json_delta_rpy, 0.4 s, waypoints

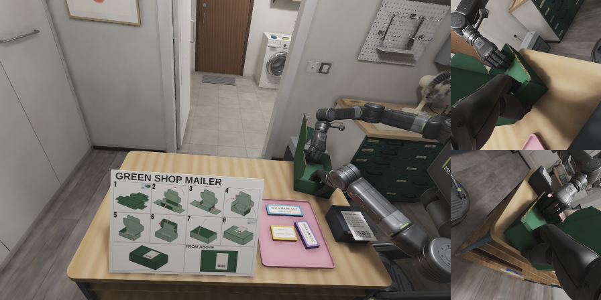R 552 -148 888, 22 4 -98, -18 98 0, 4, tips 15 48 124, 22 68 125, 4 66 125, -12 64 120, -27 66 109. L 534 90 888, 22 -2 -97, 9 100 0, 3, tips 15 -39 123, 21 -59 124, 3 -57 122, -12 -56 121, -27 -59 109. Base. Camera 804 836 1564, 15 -78 -61, -96 -27 10

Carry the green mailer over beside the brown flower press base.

{"right": {"position": {"x": -0.1, "y": 1.1, "z": -9.3}, "rotation": {"roll": 0.1, "pitch": -0.1, "yaw": -0.1}, "grip": 0.00, "thumb": {"thumb_x": -0.1, "thumb_y": 1.2, "thumb_z": -0.4}, "index": {"index_x": -0.1, "index_y": -0.8, "index_z": -0.1}, "middle": {"middle_x": 0.0, "middle_y": -0.2, "middle_z": -0.2}, "ring": {"ring_x": 0.0, "ring_y": -0.2, "ring_z": -0.1}, "little": {"little_x": 0.1, "little_y": -0.1, "little_z": 0.0}}, "left": {"position": {"x": -0.5, "y": -0.2, "z": -9.2}, "rotation": {"roll": -0.2, "pitch": 0.0, "yaw": -0.1}, "grip": 0.00, "thumb": {"thumb_x": 0.2, "thumb_y": -1.5, "thumb_z": -1.0}, "index": {"index_x": 0.0, "index_y": 0.6, "index_z": -0.9}, "middle": {"middle_x": 0.1, "middle_y": 0.5, "middle_z": -0.7}, "ring": {"ring_x": 0.1, "ring_y": -0.1, "ring_z": 0.1}, "little": {"little_x": 0.1, "little_y": -0.4, "little_z": 0.0}}, "base": {"forward": -0.4, "left": 0.6, "turn_left": 0.0}}
